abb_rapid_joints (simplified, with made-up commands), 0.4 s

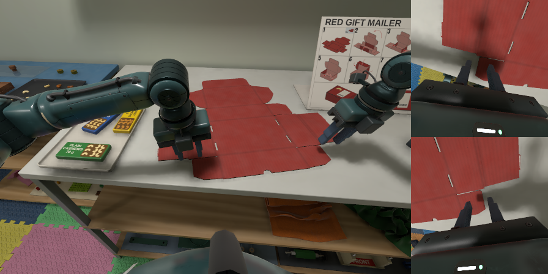R joints 74 59 -66 98 86 -90 24, 499 -295 51, 14 16 -98, 23 -97 -12, 36. L joints 79 32 -75 115 76 -96 94, 421 73 46, 18 -7 -98, 23 -97 12, 36. Torso joints 240. Base. Head 5 43. Camera 112 7 393, 73 6 -68, 9 -100 0
T_ROB_R: MoveAbsJ [74.2,59.1,-65.6,97.8,85.8,-89.7,24.0], v10, fine, tool0;
T_ROB_R: g_MoveTo 36.0;
T_ROB_L: MoveAbsJ [79.4,31.8,-75.3,115.0,75.8,-96.0,94.1], v10, fine, tool0;
T_ROB_L: g_MoveTo 36.4;
Set_torso [240.0];
Set_base [0.0,0.0,0.0];
Set_head [4.9,43.0];

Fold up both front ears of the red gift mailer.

T_ROB_R: MoveAbsJ [70.7,58.0,-66.7,97.0,83.2,-85.5,23.8], v100, fine, tool0;
T_ROB_L: MoveAbsJ [76.1,30.5,-78.0,114.1,70.8,-93.2,94.1], v100, fine, tool0;
Set_base [0.0,-0.2,0.0];
